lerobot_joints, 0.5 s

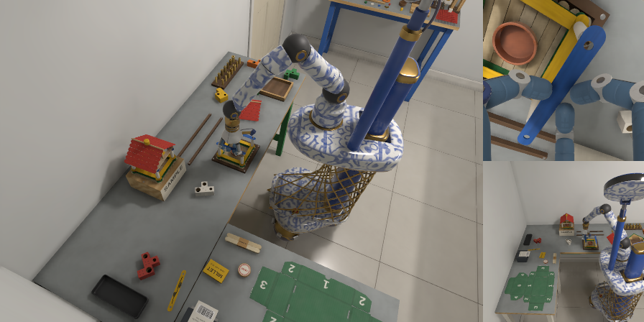R joints -30 38 -2 104 3 39 -49, 465 227 106, -1 1 -100, 25 97 1, 17, tips 0 -20 133, 12 8 132, -12 8 132. Torso joints 585. Base. Camera 296 1075 1183, 9 -59 -80, -98 -18 3
{"j1.pos": -29.9, "j2.pos": 38.0, "j3.pos": -1.5, "j4.pos": 103.7, "j5.pos": 2.8, "j6.pos": 38.6, "j7.pos": -49.0, "grip.pos": 12, "thumb_x.pos": 0.0, "thumb_y.pos": -20.1, "thumb_z.pos": 133.1, "index_x.pos": 12.0, "index_y.pos": 8.4, "index_z.pos": 131.7, "middle_x.pos": -11.9, "middle_y.pos": 8.5, "middle_z.pos": 132.0, "t1.pos": 585.0, "forward.pos": 0.0, "left.pos": 0.0, "turn_left.pos": 0.0}

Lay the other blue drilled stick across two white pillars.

{"j1.pos": -29.7, "j2.pos": 40.0, "j3.pos": -1.2, "j4.pos": 103.6, "j5.pos": 2.9, "j6.pos": 36.5, "j7.pos": -49.1, "grip.pos": 1, "thumb_x.pos": 0.0, "thumb_y.pos": -17.4, "thumb_z.pos": 131.3, "index_x.pos": 11.5, "index_y.pos": 6.4, "index_z.pos": 131.1, "middle_x.pos": -11.3, "middle_y.pos": 6.1, "middle_z.pos": 131.4, "t1.pos": 585.0, "forward.pos": -0.1, "left.pos": 0.1, "turn_left.pos": 0.0}
